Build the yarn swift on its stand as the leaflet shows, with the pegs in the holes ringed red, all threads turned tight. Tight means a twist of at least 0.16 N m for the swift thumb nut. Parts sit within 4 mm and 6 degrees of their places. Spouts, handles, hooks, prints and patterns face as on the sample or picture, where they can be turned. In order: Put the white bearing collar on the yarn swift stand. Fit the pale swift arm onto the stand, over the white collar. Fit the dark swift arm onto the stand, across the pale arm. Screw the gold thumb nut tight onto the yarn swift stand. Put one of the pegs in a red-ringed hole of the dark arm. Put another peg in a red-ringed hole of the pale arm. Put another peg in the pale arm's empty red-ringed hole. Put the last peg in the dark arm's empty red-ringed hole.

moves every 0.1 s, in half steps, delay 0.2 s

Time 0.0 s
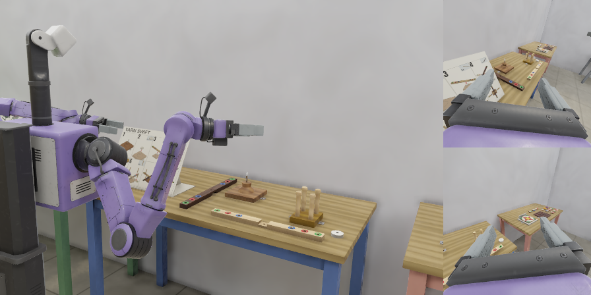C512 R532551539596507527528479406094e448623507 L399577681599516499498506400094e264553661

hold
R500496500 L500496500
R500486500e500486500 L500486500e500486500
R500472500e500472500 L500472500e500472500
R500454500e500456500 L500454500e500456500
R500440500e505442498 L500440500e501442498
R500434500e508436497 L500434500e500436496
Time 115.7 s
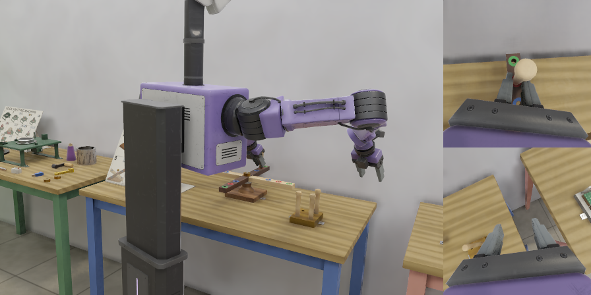C512 R646604611540582541571500430061e601530514 L557630742543579544571500430034e461558688

L499494497
L494488493
L487478489
L473456475
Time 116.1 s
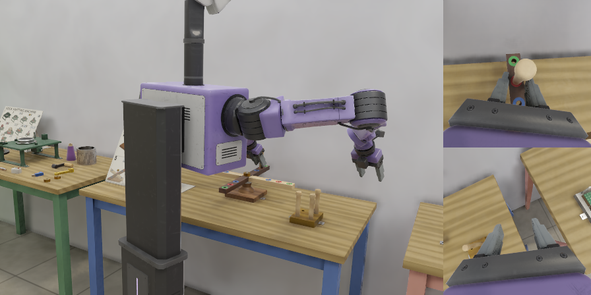C512 R646604611540582541571500430061e601530514 L557629742544578545571500430035e460557688

L466436456
L466434427500504500500
L477444401500508500500e442470510
L498470379500514500500e462486504
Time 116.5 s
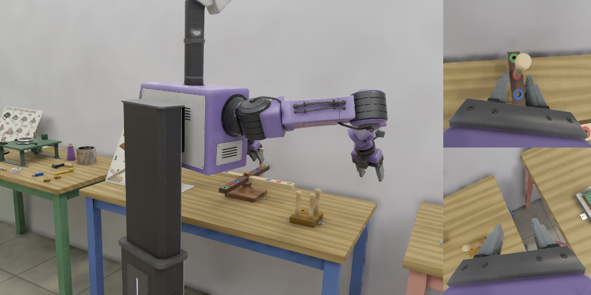C512 R646604612540582541571500430061e601530514 L553622737544578545571500430035e454553690

L515496368499518502500e485500500
L528514363499520502500
L531520360498520499500
L531522360498520499500
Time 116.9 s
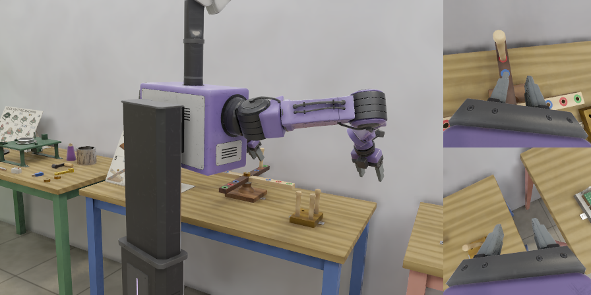C512 R646604611540582541571500430061e601530514 L553617718547578541566500425035e446550691

L531524360500520500500
L531524360500520500500
L531524360500520500500
L531522360500520500500
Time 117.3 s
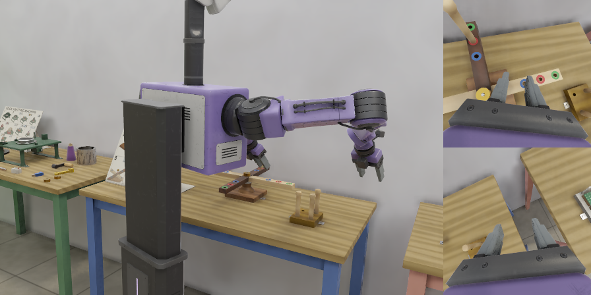C512 R646604612540582541571500430061e601530514 L558620695551578536557500418035e450552691

L531522362500520500500
L531522362500520500500e561526481
L531522362498520499500
L531522360498520499500
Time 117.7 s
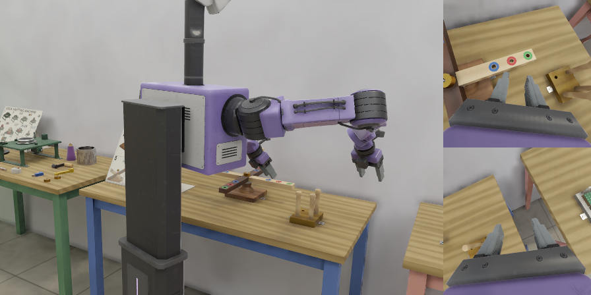C512 R646604612540582541571500430061e601530514 L563624673555578530547500412035e459554689

L531522360500520500500
L531522360500520500500
L532522364500520500500
L533530382500518500500
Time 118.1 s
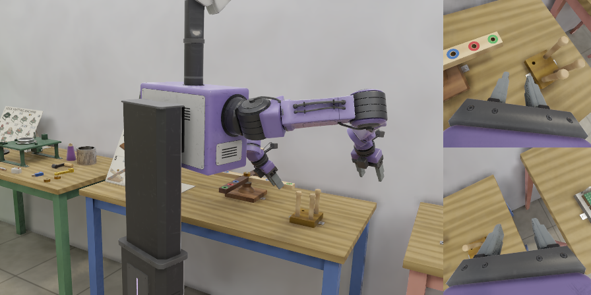C512 R646604612540582541571500430061e601530514 L568628650558578524537500407035e470559685

L538540408500514500500
L543548446
L543554478
L542556502498502499500
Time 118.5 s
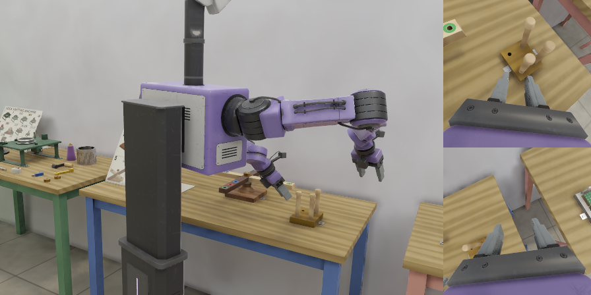C512 R646604611540582541571500430061e601530514 L574633631560578518529501404035e482563677

L541556510
L536548512
L529538509
L520526508
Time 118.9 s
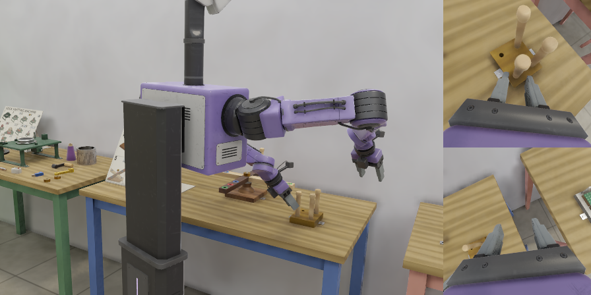C512 R646604612540582541571500430061e601530514 L581642631560578517527500404035e487569671

L513516505
hold
hold
hold
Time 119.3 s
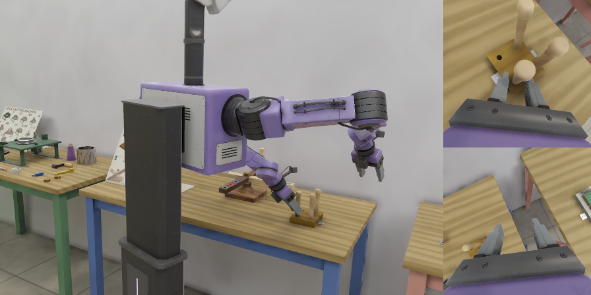C512 R646604611540582541571500430061e601530514 L584647632560578517527500404035e488572668

L500500500500500500465
hold
hold
hold
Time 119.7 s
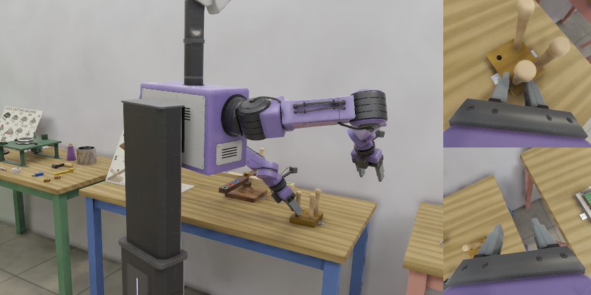C512 R646604612540582541571500430061e601530514 L585647632560578517527500404019e488572668

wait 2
L500486500
L499470502
L492440510500498500500
L480420522500494500500
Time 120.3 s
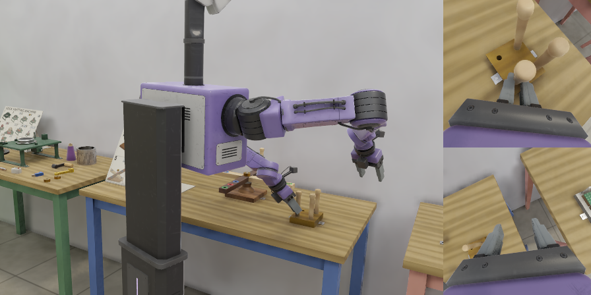C512 R646604612540582541571500430061e601530514 L585646632560578517527500404017e488572668

L458422552500484500500e463456550
L434438580500474500500e443462557
L415458602500468500500e425468561
L407466612502466501500e415470559
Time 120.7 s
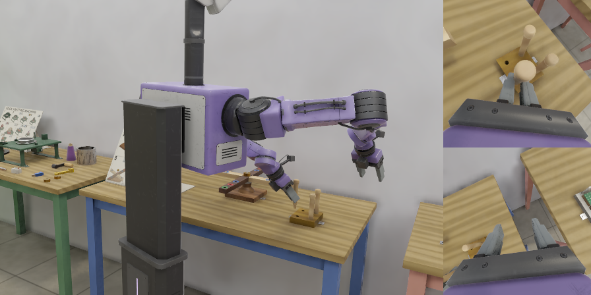C512 R646604611540582541571500430061e601530514 L581635636559578520532500405017e486565673

L403472615501464503500
L403472615501462503500
L401474616500462500500
L401474616500462500500
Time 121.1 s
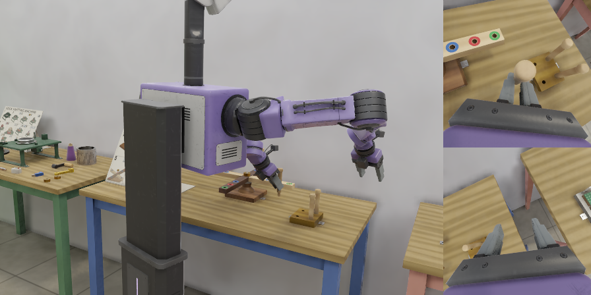C512 R646604612540582541571500430061e601530514 L566629654555578530549500413017e473560683

L401476616500464500500
L401478616500462500500
L401480616502462501500
L399480615501462503500
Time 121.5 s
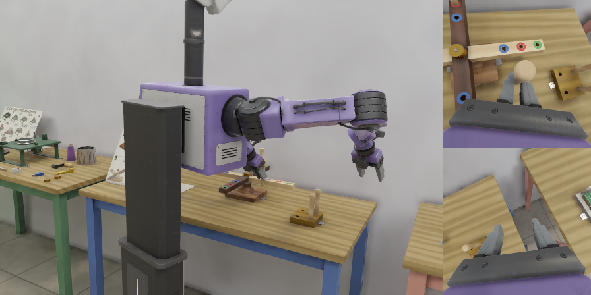C512 R646604612540582541571500430061e601530514 L550624673547578541566499425017e457555689

L399482615501464503500
L399482615500464500500
L399484615500464500500e407486489
L400484613500462500500e413490485
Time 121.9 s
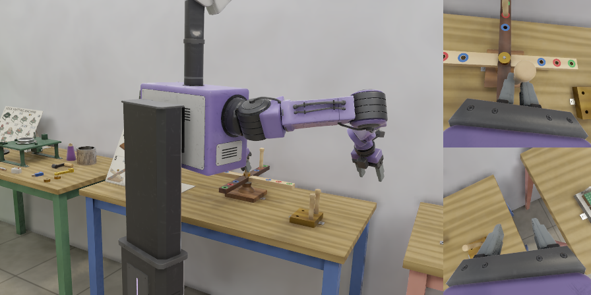C512 R646604612540582541571500430061e601530514 L534621692538578550580500440017e441551691

L400486613500462500500
L400488611500464500500
L408488603502466501500
L417490592502470501500
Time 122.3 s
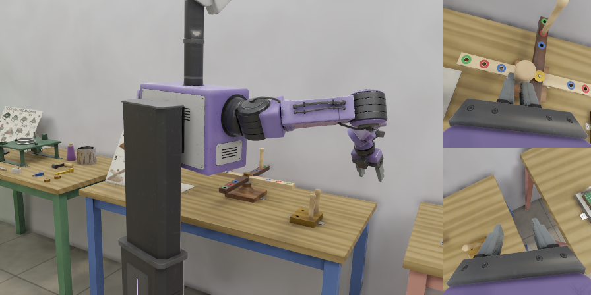C512 R646604612540582541571500430061e601530514 L518619710527578556591499458017e426549689

L436504569502476501500
L456518547500484500500
L477528525
L491528512
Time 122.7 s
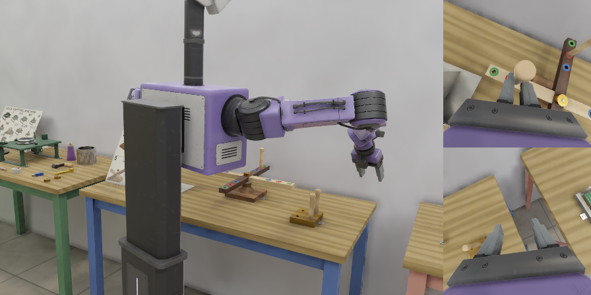C512 R646604612540582541571500430061e601530514 L505618725517578560596500473017e417547686

L497522503
L500514500
hold
hold
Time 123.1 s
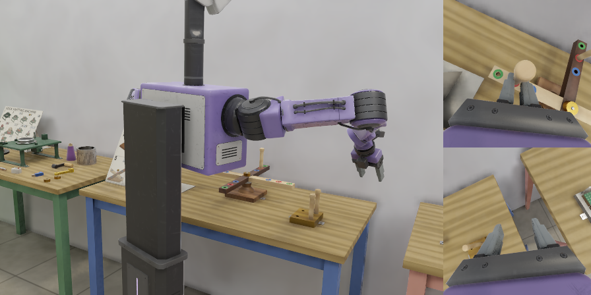C512 R646604612540582541571500430061e601530514 L503622727516578560597500475017e417548686

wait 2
L500502500
hold
L497504501
L497506501
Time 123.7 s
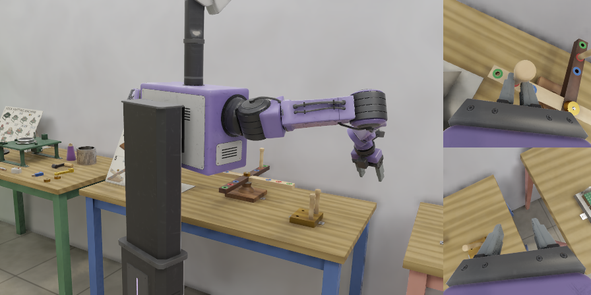C512 R646604612540582541571500430061e601530514 L503623727516578560597500475017e417548686

L497510501
L500512500
L500514500
L502514501
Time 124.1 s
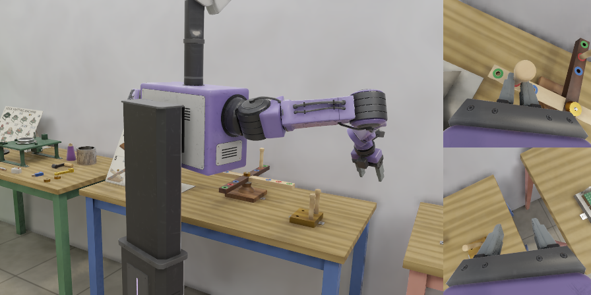C512 R646604612540582541571500430061e601530514 L503624727516578560597500475017e417548686

L501512498
L501510498
hold
hold
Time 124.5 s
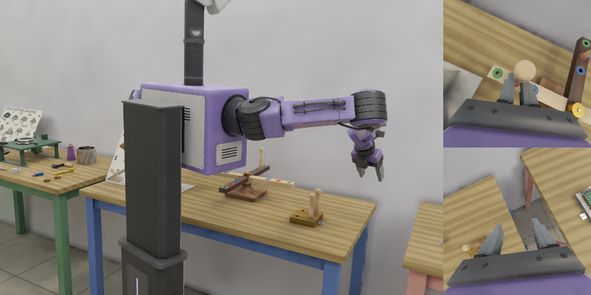C512 R646604611540582541571500430061e601530514 L503626727516578561597500475017e418549687

L500506500
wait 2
L500512500
L500520500496500499500
L500526500
L498530499494500498500
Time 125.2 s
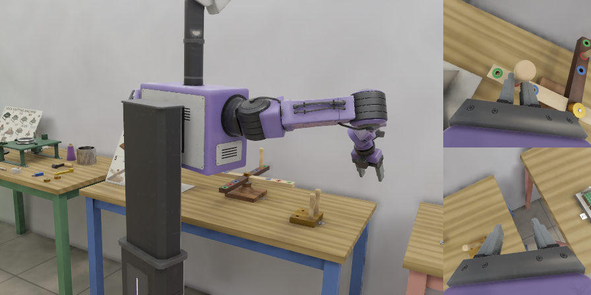C512 R646604611540582541571500430061e601530514 L503627727516578561597500475017e418549687

L498528499
L500524500494500498500
L500518500
hold
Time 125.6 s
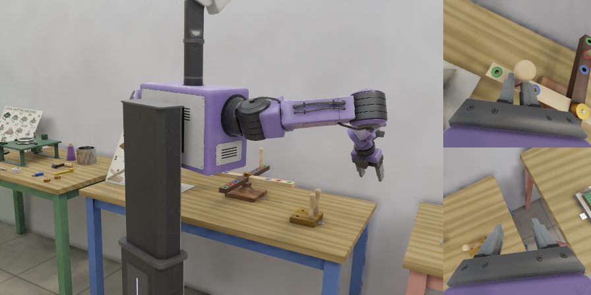C512 R646604611540582541571500430061e601530514 L503630727517578560597498475017e419550687

hold
hold
L497504497499500504500
L497494492502500505500
L497494492
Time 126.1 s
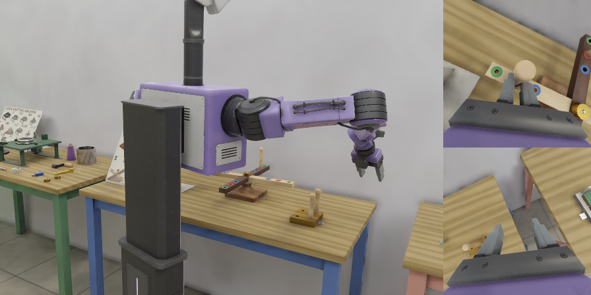C512 R646604611540582541571500430061e601530514 L503630727518578560597497475017e419550687

L498494495500500504519
hold
L499498497
L498500499500500500500
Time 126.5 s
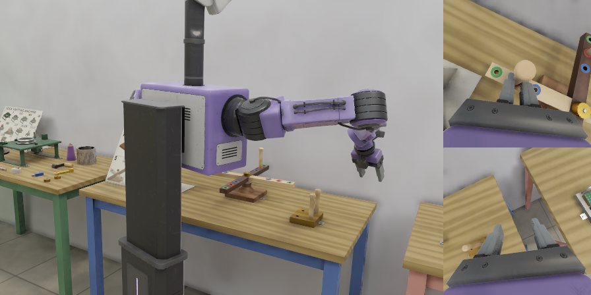C512 R646604612540582541571500430061e601530514 L503629727516578560597500476025e419550687

R497502501 L499500497
R487506501500498500500 L498492493
R471514502500496500495 L496478483
R444528501500492500500 L493456467
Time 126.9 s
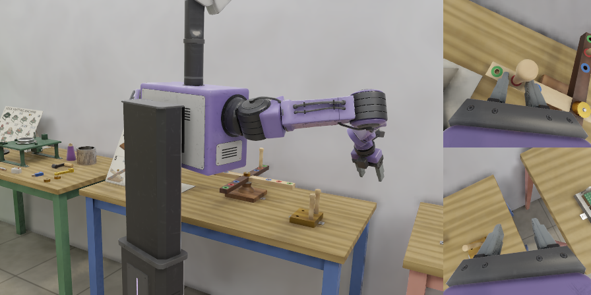C512 R646604612540582541571500430061e601530514 L503629726515578560597500475036e419550687

R415540503501488498495 L490432455500502500500
R391552504501486498500 L488406459500508500500
R375558507503484499495 L491388473497516501500
R367564506503482499500 L498380506497526501500
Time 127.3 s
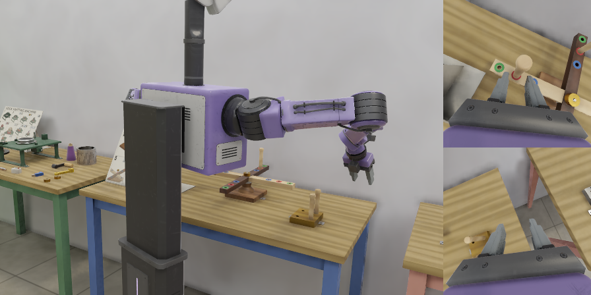C512 R637609612539582543575500433051e601531513 L502621721516578560597500475036e416548686

R364564507503480499495 L505378532495534502500
R364566507500480500500 L509380553495538502500
R366564508500482500496 L513380561495540502500
R372562508500482500500 L513386561495538502500
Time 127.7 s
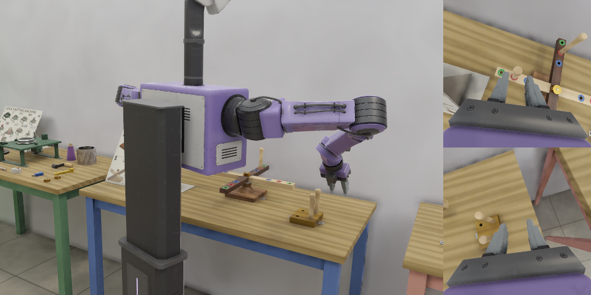C512 R615619613535581547581500441041e601534513 L501602722523579556592500461036e407543682

R385556509502484501500 L510396556495536502500
R420550512502488501500 L509420542497528501500
R457544515 L506446528498518499500
R485534516 L503470514500510500500
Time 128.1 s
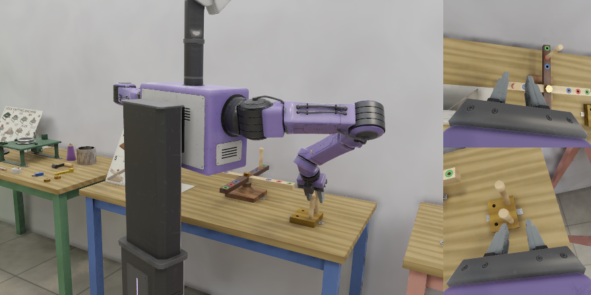C512 R595629615530581551586500449037e603539520 L503584731533582547582500443036e405540680

R499524513
hold
hold
L500500500
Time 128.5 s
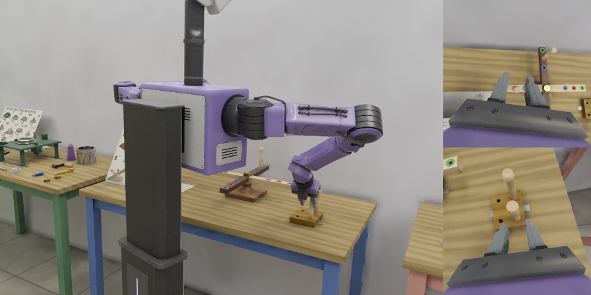C512 R592634617529580552587500451037e604542526 L503579734536582545578500438036e405539680

R500500500
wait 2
R504512506
R508524514
R513542527
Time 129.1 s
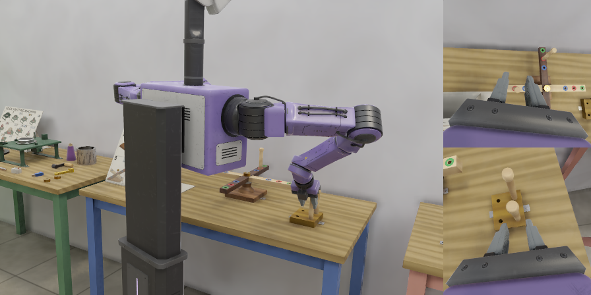C512 R592635617529580552587500451037e604542526 L504579734536582545578500438036e405539680

R517554534
R518554535
R517546528
R512530520
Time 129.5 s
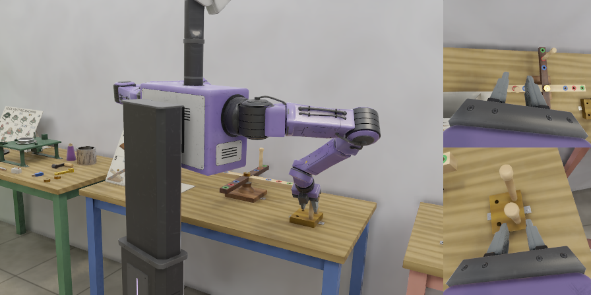C512 R594640621529580552587500451037e604545531 L503579734536582545578500438036e405539680

R506518511
R502508505
hold
hold
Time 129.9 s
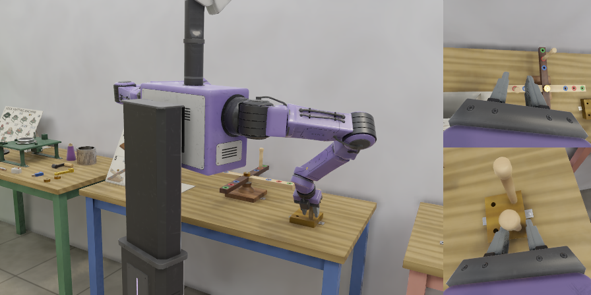C512 R596647625529581552587500451037e604549536 L504579734536582545578500438036e405539680

hold
R500500500500500500463
hold
hold
hold
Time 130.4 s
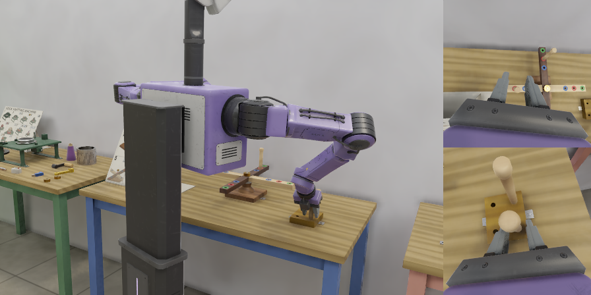C512 R596647625529580552587500451028e604549537 L504579734536582545578500438036e405539680

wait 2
R500488500
R498472499
R497444507
R493422519
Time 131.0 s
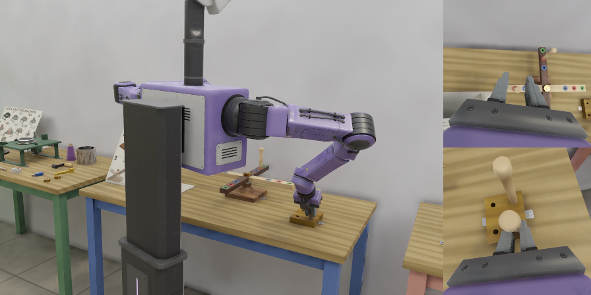C512 R596647625529580552587500451016e604549537 L504579734536582545578500438036e405539680

R480420552
R467432584
R456448612
R452456623
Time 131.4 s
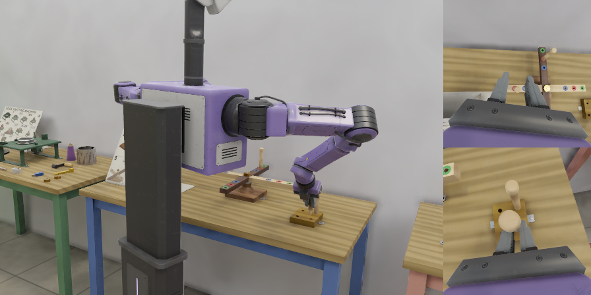C512 R595636628529580552587500451016e604543536 L504579734536582545578500438036e405539680

R448460626
R448462626
R448462626
R448462626
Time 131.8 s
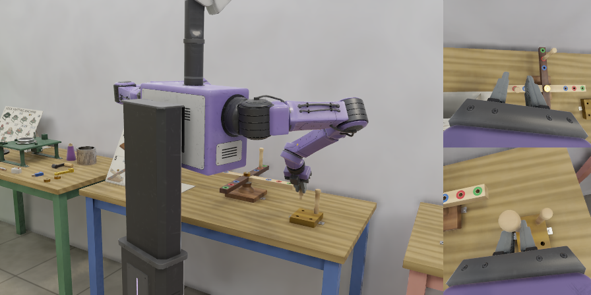C512 R588629647529581551587500451016e601539554 L504579734536582545578500438036e405539680

R448462626
R449464624
R455466614
R462472597
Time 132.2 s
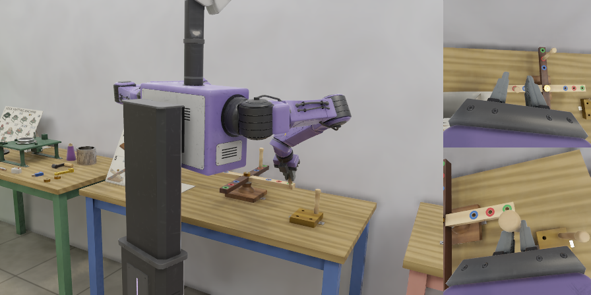C512 R580623667529581551587500451016e593539571 L504579734536582545578500438036e405539680

R472492571
R482512547
R493524523
R498526510
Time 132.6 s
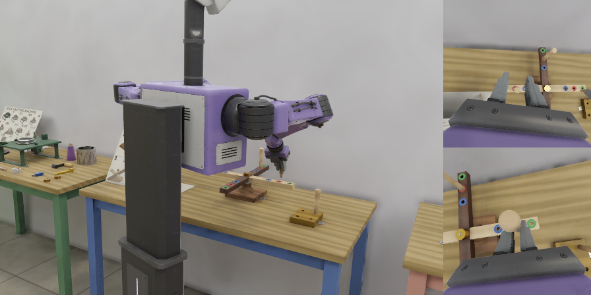C512 R574618684529581551587500451016e583540584 L503579734536582545578500438036e405539680

R499520502
R500514500
hold
hold
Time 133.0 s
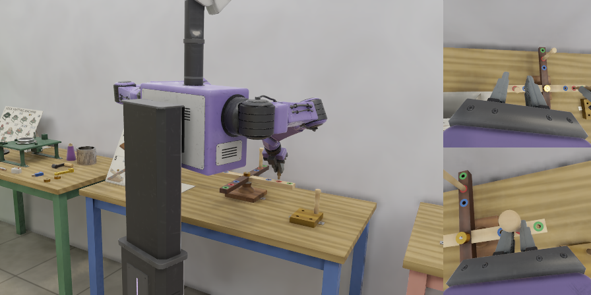C512 R572622688529581552587500451016e580544586 L504579734536582545578500438036e405539680

hold
hold
R501500496
R502502494
hold
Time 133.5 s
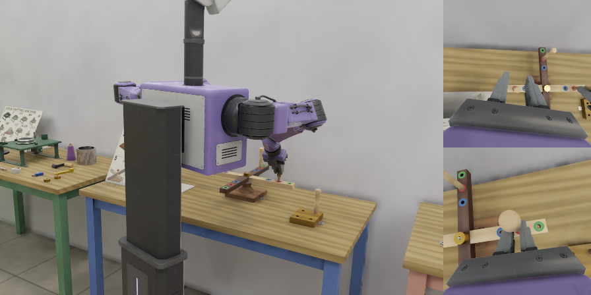C512 R572623688529580552587500451016e580544586 L503579734536582545578500438036e405539680

R503506499
R500510500
R500514500
R500514500
